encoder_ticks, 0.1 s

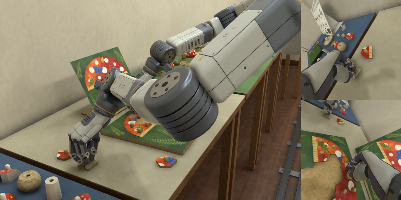R joints 58 24 -87 82 46 -42 24, 577 0 33, 2 -1 -100, 72 70 0, 4, tips 15 36 125, 24 52 126, 6 56 126, -10 41 61, -22 40 55. L joints 40 43 -63 90 18 -88 102, 560 324 24, 0 0 -100, -56 -83 0, 4, tips 15 -34 124, 24 -50 125, 7 -55 126, -10 -40 62, -21 -40 56. Torso joints 777. Base. Camera 82 882 483, 41 -83 -38, -90 -44 -2
2709,2316,1063,2978,2572,1569,2326,4,15,36,125,24,52,126,6,56,126,-10,41,61,-22,40,55,2502,2532,1335,3076,2257,1051,3206,4,15,-34,124,24,-50,125,7,-55,126,-10,-40,62,-21,-40,56,777,0,0,2048

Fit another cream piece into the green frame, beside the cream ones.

2709,2316,1063,2977,2573,1570,2325,0,16,40,124,24,50,125,6,53,125,-10,40,61,-22,40,55,2503,2533,1336,3078,2258,1049,3206,0,16,-39,123,23,-48,125,6,-53,124,-10,-41,60,-21,-40,55,777,0,0,2048
